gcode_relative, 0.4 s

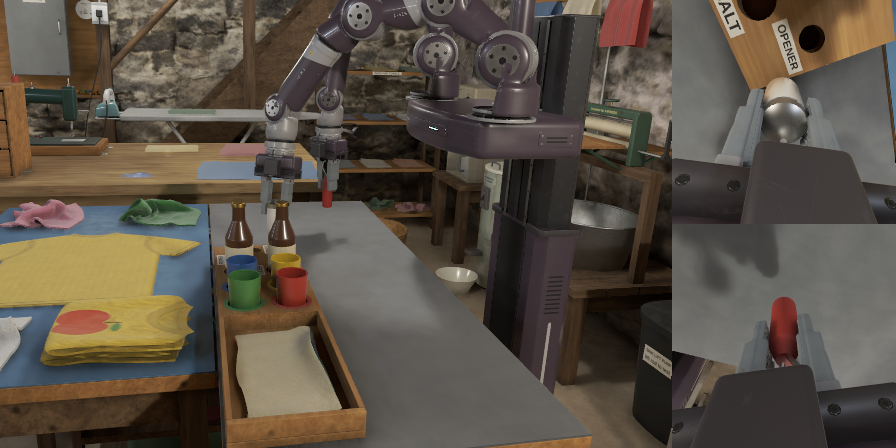R 304 -265 127, 0 0 -100, 51 -86 0, 25. L 468 -45 121, 9 15 -99, 86 -51 0, 36. Base. Camera 628 1305 486, -21 -94 -28, -98 21 3

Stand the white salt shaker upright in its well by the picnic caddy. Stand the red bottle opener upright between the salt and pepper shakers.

T1 G91 G1 X0.1 Y-0.1 Z-0.1 A-0.2 B0.0 C0.0 S20.1
T2 G91 G1 X0.1 Y-0.1 Z0.0 A0.0 B0.0 C0.0 S31.0
M100 (base) -1.0 25.5 0.0
